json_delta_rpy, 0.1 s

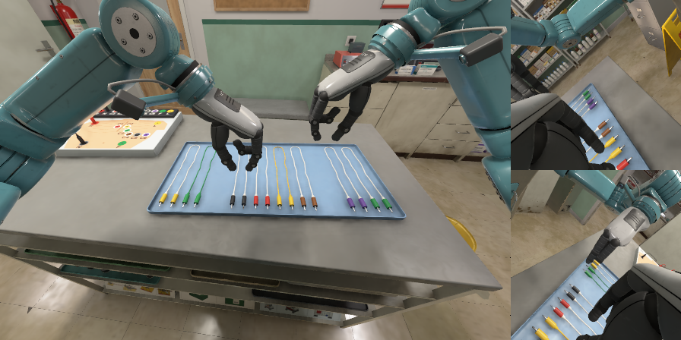R 493 -141 212, -2 0 -100, 0 100 0, 10, tips 15 29 124, 15 65 125, 7 43 74. L 448 28 173, 0 1 -100, 1 100 1, 7, tips 15 -31 124, 15 -63 126, 6 -43 74. Base. Head 0 43. Camera 202 0 389, 73 0 -68, 0 -100 0

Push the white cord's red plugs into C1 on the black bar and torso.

{"left": {"position": {"x": 2.0, "y": -3.1, "z": -6.0}, "grip": 0.08}, "base": {"forward": 0.2, "left": 0.4, "turn_left": 0.0}}
